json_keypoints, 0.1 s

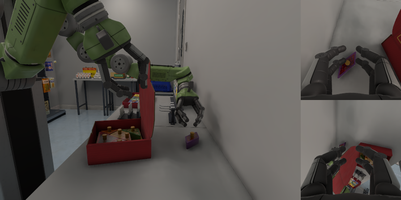R 540 -210 1029, 37 38 -85, -80 -33 -50, 24, tips 18 -20 146, 18 20 147, -18 20 147, -18 -20 146. L 693 41 860, 15 -74 -65, -98 -20 0, 23, tips 18 20 147, 18 -20 147, -18 -20 146, -18 21 146. Base. Camera 654 -579 1083, -19 96 -23, 98 20 1
{"right": {"points": [495.0, -255.1, 1131.1, 557.4, -202.7, 1040.3, 522.3, -217.2, 1018.4], "thumb": [18.4, -19.8, 146.3], "index": [18.4, 20.0, 146.7], "middle": [-18.4, 20.5, 146.5], "ring": [-18.4, -20.3, 146.5]}, "left": {"points": [675.0, 129.6, 938.6, 672.1, 36.3, 860.1, 714.5, 44.9, 860.3], "thumb": [18.4, 19.6, 146.6], "index": [18.4, -19.8, 146.7], "middle": [-18.4, -20.1, 146.3], "ring": [-18.4, 20.5, 146.3]}, "base": [0.0, 0.0, 0.000]}

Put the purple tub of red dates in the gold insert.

{"right": {"points": [495.4, -255.0, 1131.0, 557.8, -202.8, 1040.1, 522.7, -217.3, 1018.3], "index": [18.4, 19.9, 145.9], "middle": [-18.4, 20.6, 147.1], "ring": [-18.4, -20.4, 146.4]}, "left": {"points": [681.2, 131.4, 936.7, 679.3, 38.0, 858.3, 721.7, 47.1, 858.3], "thumb": [18.4, 19.7, 146.6], "index": [18.4, -19.9, 146.6], "middle": [-18.4, -20.2, 146.2], "ring": [-18.4, 20.6, 146.3]}}
